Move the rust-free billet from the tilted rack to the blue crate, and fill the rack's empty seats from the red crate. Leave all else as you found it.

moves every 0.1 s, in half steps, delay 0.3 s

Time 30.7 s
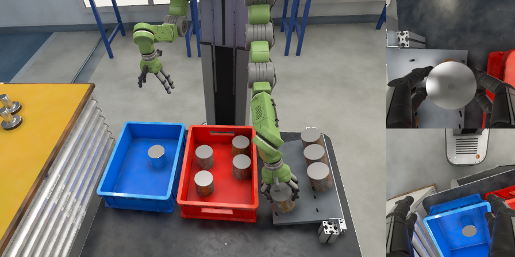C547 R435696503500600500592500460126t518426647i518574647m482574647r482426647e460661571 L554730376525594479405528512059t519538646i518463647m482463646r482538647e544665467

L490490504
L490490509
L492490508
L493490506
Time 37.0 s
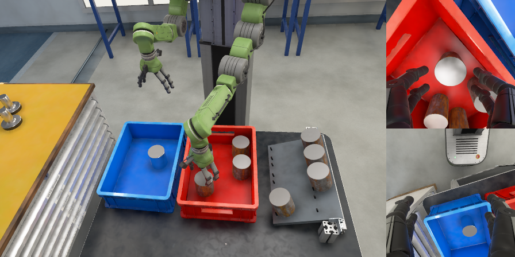C547 R435696503500600500592500460126t518426647i518574647m482574647r482426647e460661571 L484732403500600500439500579079t518548647i518453647m482452647r482548647e519661471

L499528502m500505500
L500514500t500496500i500505500m500505500r500496500
L501504503t500496500i500505500m500505500r500495500
Lt500496500i500505500m500505500
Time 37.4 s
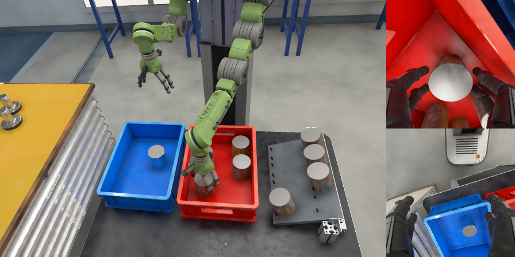C547 R435696503500600500592500460126t518426647i518574647m482574647r482426647e460661571 L484742403500600500439500579073t518544647i518455647m482455647r482546647e519662469

Lt500496500i500505500m500505500r500495500
Lt500499500i500501500m500500501r500495500
Lt500494499i500509499m500509499r500491499
Lt500479496i500530493m500530493r500471493
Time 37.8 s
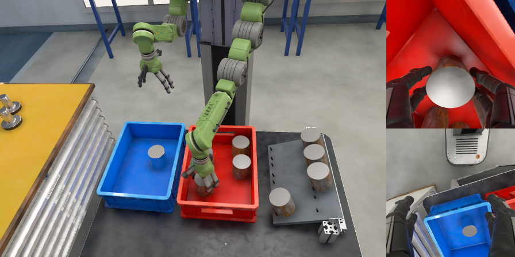C547 R435696503500600500592500460126t518426647i518574647m482574647r482426647e460661571 L484744403500600500439500579062t518539647i518461647m482460647r482540647e519662469

Lt500466490i500548482m500548482r500454483
Lt500462487i500552477m500553477r500448478
hold
Lm500551478
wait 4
L501496503
hold
hold
L501480503
L501462503
L500432500
L498398495
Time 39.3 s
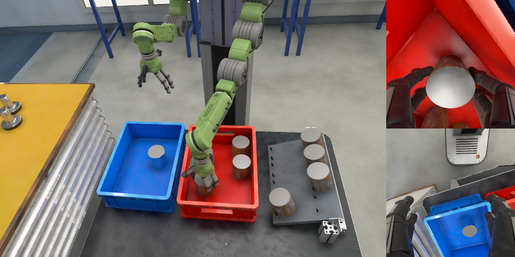C547 R435696503500600500592500460126t518426647i518574647m482574647r482426647e460661571 L484744403500600500439500579058t519537646i518462646m482462646r482538646e519662470

L494370493496496500500
L494338498496492498500
L494336498494488498500
L493348495493484495500
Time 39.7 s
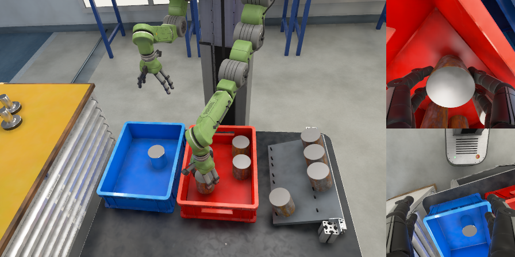C547 R435696502500600500592500460126t518426647i518574647m482574647r482426647e460661571 L485734403500600501439500579058t519537646i518463646m482462646r482538647e520662473

L496368498496482494500
L502370496496482494500
L526376494493480495500
Re498504495 L554398495492478492500e518446499
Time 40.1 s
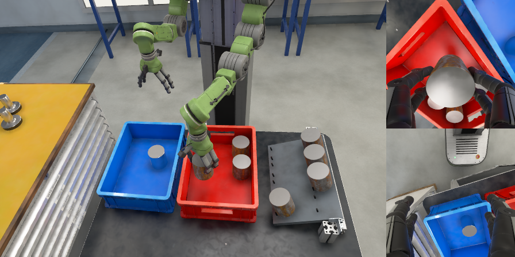C547 R435696503500600500592500460126t518426647i518574647m482574647r482426647e460661571 L485708404504600499431503572058t519537646i518463646m482462646r482538647e519653473

L582430495492480492500
L597456495494482493500
L607470493496482494500
L606470490494482493500
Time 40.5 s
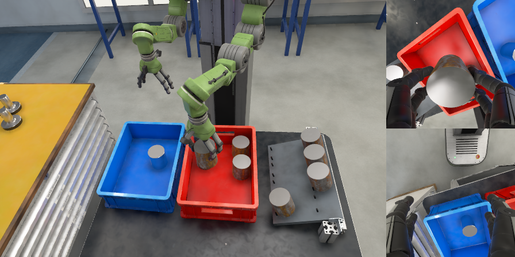C547 R435696503500600500592500460126t518426647i518574647m482574647r482426647e460662571 L492691402509600497422509561058t519537646i518463646m482462646r482538647e523645473

L604472489494482493500
L601472492494482493500
L601470492492482492500
L602470495493484491500
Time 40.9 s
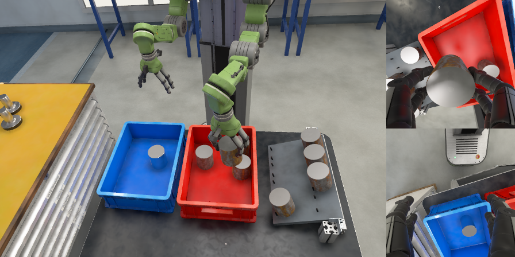C547 R435696502500600500592500460126t518426647i518574647m482574647r482426647e460662571 L516690401513599496415513550058t519537646i518463646m482462646r482538647e532647475

L602480495493482491500
L593496496495480491500
L571528497495480491500
L544556499493482491500
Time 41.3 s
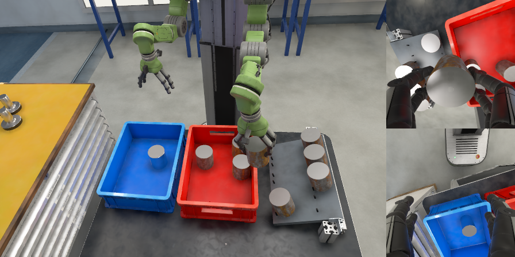C547 R435696502500600500592500460126t518426647i518574647m482574647r482426647e460662571 L538690398518598495410518539058t519537646i518463646m482462646r482538647e540648476

L521576502495482491500
L511578500494482493500
L508572501492484492500
L508566501492486492500
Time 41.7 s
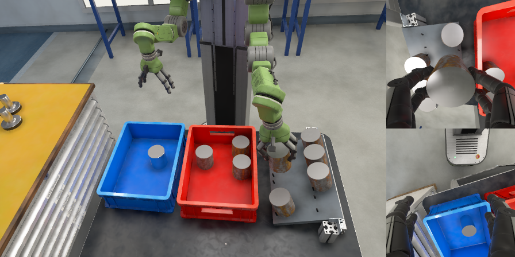C547 R436696502500600500592500460126t518426647i518574647m482574647r482426647e460662571 L553704397524597496406524525058t520537646i518463646m482463646r482538647e544657476

L506548502
L504526500494496498500
L500498500
L496480500
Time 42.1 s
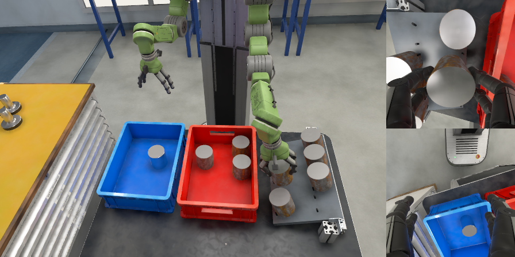C547 R435696502500600500592500460126t518426647i518574647m482574647r482426647e460662571 L555725397528596497405528513058t520537646i518463646m482463646r482538647e544665477

hold
hold
L499490502499500497500
L502502501
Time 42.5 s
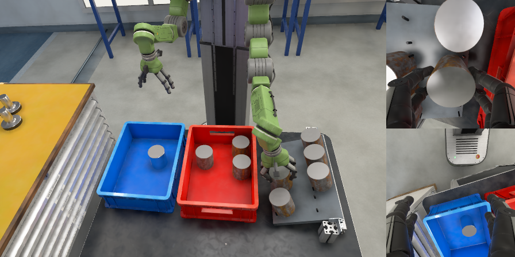C547 R436696502500600500592500460126t518426647i518574647m482574647r482426647e460662571 L556729396528596496405528512058t520537646i518463646m482463646r482538647e544667477

L498506504501500498500
L492500503
L488494504
L490490504
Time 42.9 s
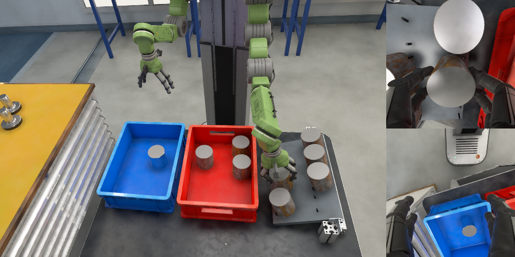C547 R435696503500600500592500460126t518426647i518574647m482574647r482426647e460662571 L557733396529596497405529512058t520537646i518463646m482463646r482538647e544667476

L491490505
L494492504
hold
hold
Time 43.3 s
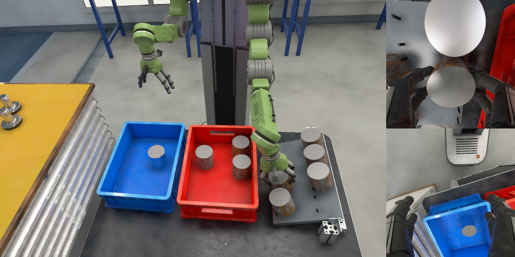C547 R436696503500600500592500460126t518426647i518574647m482574647r482426647e460662571 L556736396529596497405529512058t520537646i518463646m482463646r482538647e544668475

hold
hold
L498498504t499481496i500528493m500528493r500472493
L501496503t500499500i500501500m500501500r500499500
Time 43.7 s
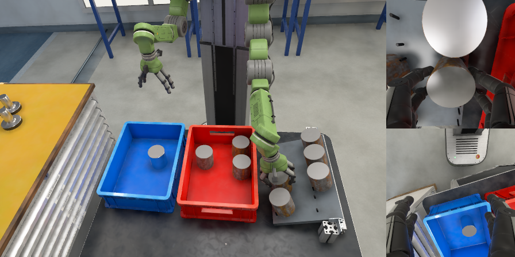C547 R436696503500600500592500460126t518426647i518574647m482574647r482426647e460662571 L556737396530595497405530512058t520537646i518463646m482463646r482538647e544668475

L502494505t500501500i500499500m500499500r500501500
Lt500501500i500498500m500498500
Li500496500m500498500r500498500
Lt500501500i500496500m500497500r500498500
Lt499507500i500491500m500492500r500503500
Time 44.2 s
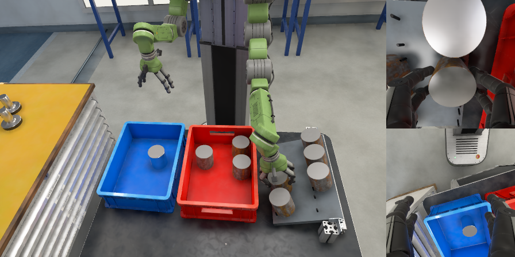C547 R435696503500600500592500460126t518426647i518574647m482574647r482426647e460662571 L556735395530595495405530512060t520540647i518464646m482461647r482545647e544667475

Lt499510499i500490500m500491500r500505499
Lt499509499
Lt499503500m500496500
Lr500499500
